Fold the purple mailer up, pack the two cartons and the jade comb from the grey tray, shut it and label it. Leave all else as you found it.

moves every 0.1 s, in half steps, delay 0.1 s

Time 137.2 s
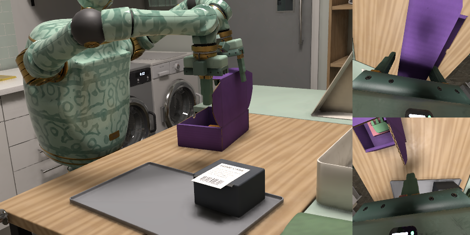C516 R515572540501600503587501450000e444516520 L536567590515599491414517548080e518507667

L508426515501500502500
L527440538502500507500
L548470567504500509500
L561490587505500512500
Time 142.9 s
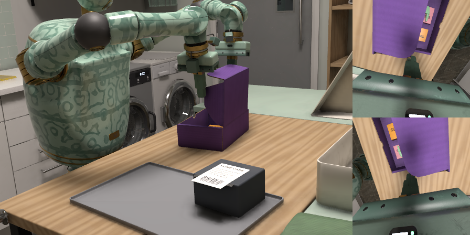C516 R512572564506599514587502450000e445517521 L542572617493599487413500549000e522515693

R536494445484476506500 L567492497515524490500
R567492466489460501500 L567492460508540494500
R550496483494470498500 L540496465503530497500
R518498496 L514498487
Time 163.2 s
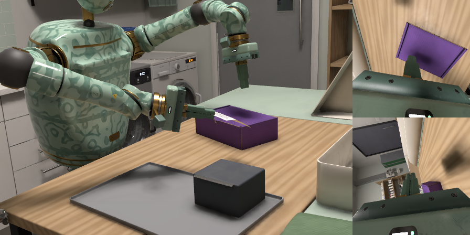C516 R519575528598521504479598499000e404534495 L547571582509598480435521573000e522516664

R524504633499508498500e616508538
R527504632501510496500e621516549
R527500632501510496500e621526564
R523502630499508496500e616536577
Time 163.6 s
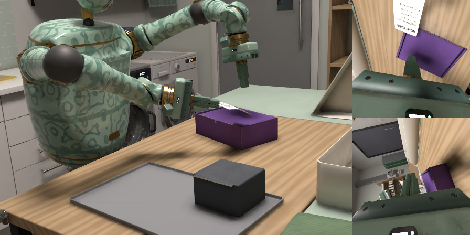C516 R525576558598520497480598501000e429535504 L547572583509598480435521573000e521515664

R521508622499508496500e602544582
R517516604499508496500e582550578
R510522571e552544560
R503526542501502498500e529536539
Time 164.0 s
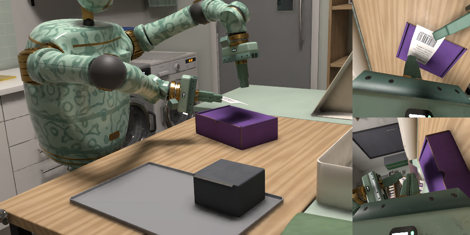C516 R529580584598518491482598501000e454546524 L547572583509598480435521573000e521515664

R499530518
R498530506
R498518499
R498504499
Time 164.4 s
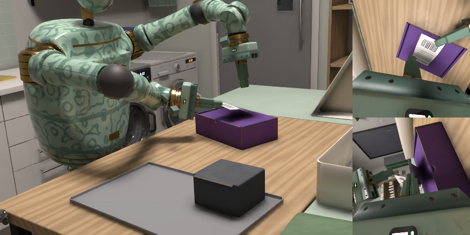C516 R530586586598517491483598502000e456551527 L546572583509598480435521573000e522515664

hold
hold
hold
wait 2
R504490501
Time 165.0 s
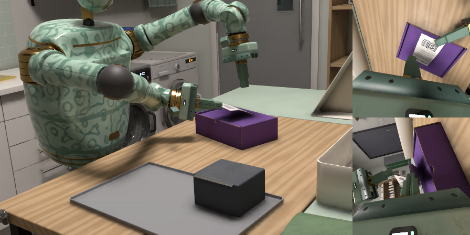C516 R529586586598517491483598502000e456551527 L546572583509598480435521573000e522515664

R508482500
R513488499
R517498498
R513510499
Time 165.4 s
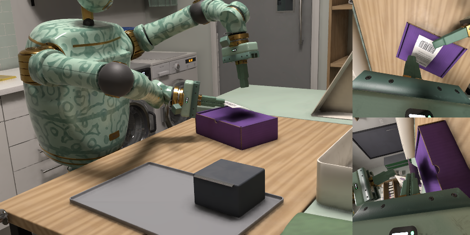C516 R532584586598517491483598502000e456550527 L546571583509598480435521573000e522515664

R502520499e504506507
R496524499
R494524498
R493526496
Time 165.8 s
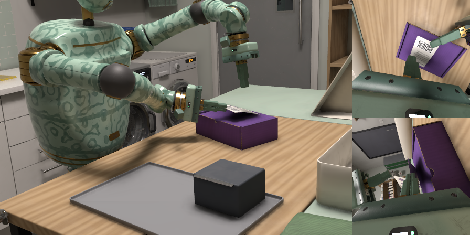C516 R533589586598517491483598502000e457552528 L546572583509598480435521573000e522515664

R493522496
R494512498
R496504499
hold
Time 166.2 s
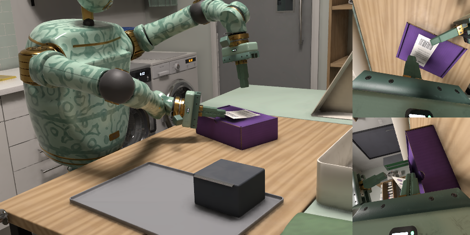C516 R532592585598517491483598502000e456554527 L546571583509598480435521573000e522515664

hold
hold
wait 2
L509526505
L518556509
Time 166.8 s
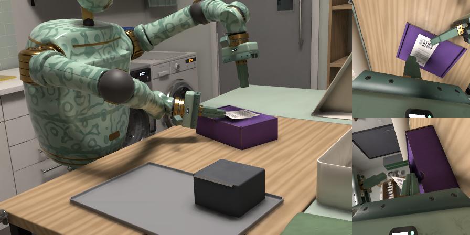C516 R531592585598517491483598502000e456554527 L547574583509598480435521573000e522517664

L522566510
L520564510
L518560509500502500500
L516554509
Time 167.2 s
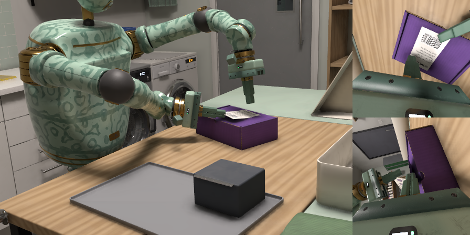C516 R532592585598518491483598502000e456554527 L552587585509598480435521573000e524523665

L509540506
L501526502
L498518499
L498514499
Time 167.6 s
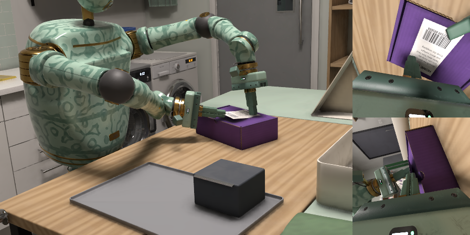C516 R532592585598518491483598502000e456554527 L553595585509598480435521573000e526528665

hold
hold
L499498502
L497488503
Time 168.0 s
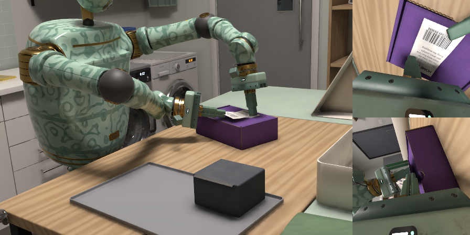C516 R532593585598517491483598502000e456554527 L553595585509598480435521573000e526529665

L489478518
L478476534
L473492540
L474508536
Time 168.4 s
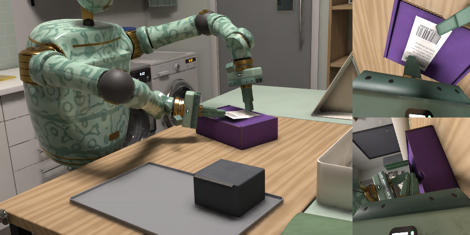C516 R532592585598517491483598502000e456554527 L550592592509597479435522573000e526526672

L484514522
L494514507
L498516501
L499514502
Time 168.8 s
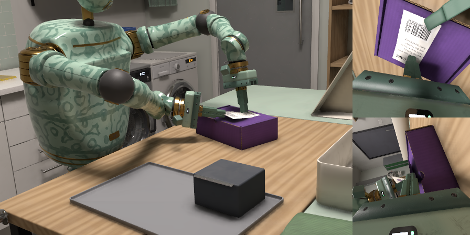C516 R532592585598517491483598502000e456554527 L548595594509597480435521573000e526526675

L499512502
hold
hold
R500496500500500500513
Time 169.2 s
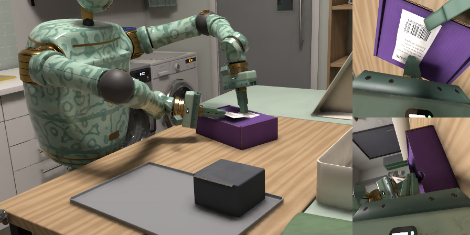C516 R532592585598517491483599501000e456555528 L548595594509597479435522573000e526527675

R500494500 L499508502
R500494500
hold
R498498499
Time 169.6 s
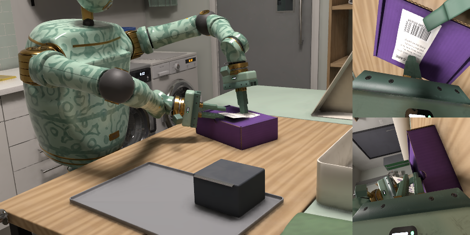C516 R532591585598517491483599501013e456554527 L548595594509597479435521573000e526527675

R496498501
R479498502
R457496505e491508489 L499506502
R443488505e487508486 L499498502
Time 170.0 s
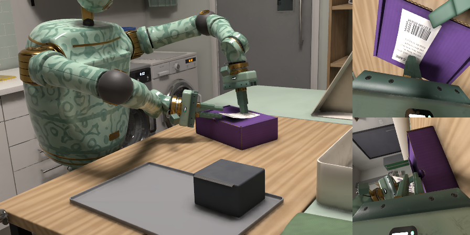C516 R527591585598517491483598501013e455555526 L548595594509597480435521573000e526527675

R438482508e486514484 L499488498
R433476509e483518485 L487480480
R431470508e483522487 L475480462
R430468506e484526490 L469492452
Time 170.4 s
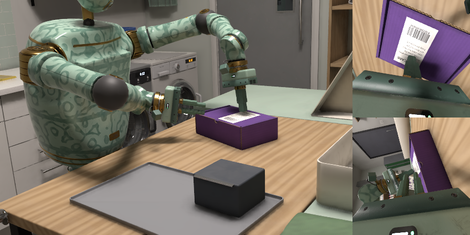C516 R512586587598518491482598501013e451559522 L545592590509598480435521573000e526525671

R434472507e487530494 L470508457
R462482504 L482516474
R489494503 L494516492
L500514500
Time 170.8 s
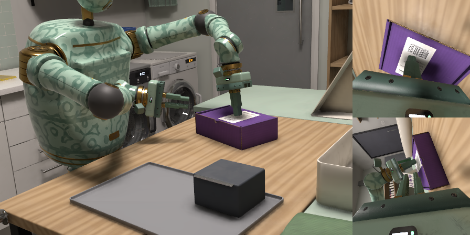C516 R503582588598517491483598501013e449562521 L541595584509598480435521573000e525526666

L501512502
L499510502
L499508502
R500500500 L499498502
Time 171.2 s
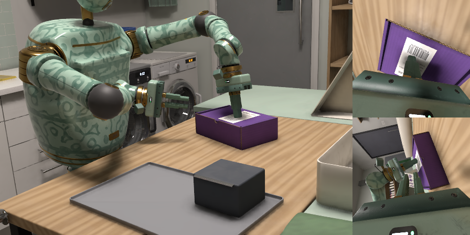C516 R503582588598517491483599501013e449563522 L541596584509597480435521573000e525527666

L499488498
L487480480
L475478462
L471492455
